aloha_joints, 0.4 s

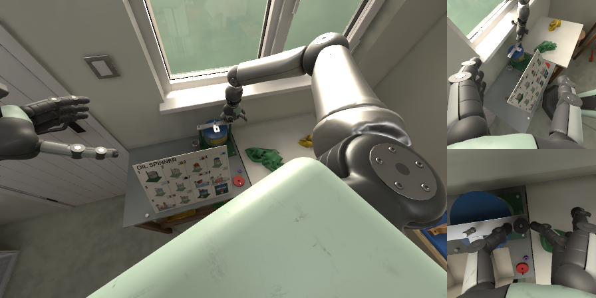R joints 96 50 -124 85 -55 -8 -123, 611 -410 214, 23 -13 -96, -36 -93 4, 30, tips 0 -26 144, 23 86 141, 0 23 146, -23 87 141. L joints 71 61 -38 131 -67 19 172, 457 87 585, 23 -78 -58, -97 -15 -18, 126, tips 0 76 145, 23 -74 147, 0 -74 147, -23 -74 147. Torso joints 847. Base. Camera 115 -38 841, 46 -30 -84, -54 -84 0
[1.238, 1.059, -0.656, 2.282, -1.173, 0.324, 3.006, 1.00, 0.000, 0.076, 0.145, 0.023, -0.074, 0.147, 0.000, -0.074, 0.147, -0.023, -0.074, 0.147, 1.669, 0.868, -2.156, 1.485, -0.953, -0.145, -2.155, 0.24, 0.000, -0.026, 0.144, 0.023, 0.086, 0.141, 0.000, 0.023, 0.146, -0.023, 0.087, 0.141, 0.847, 0.000, 0.000, 0.000]

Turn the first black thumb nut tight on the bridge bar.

[1.239, 1.058, -0.657, 2.280, -1.174, 0.324, 3.006, 1.00, 0.000, 0.076, 0.145, 0.023, -0.074, 0.147, 0.000, -0.074, 0.147, -0.023, -0.074, 0.147, 1.692, 0.917, -2.199, 1.498, -0.851, -0.085, -2.505, 0.25, 0.000, -0.025, 0.145, 0.023, 0.101, 0.131, 0.000, 0.023, 0.146, -0.023, 0.101, 0.131, 0.847, 0.000, 0.000, 0.000]
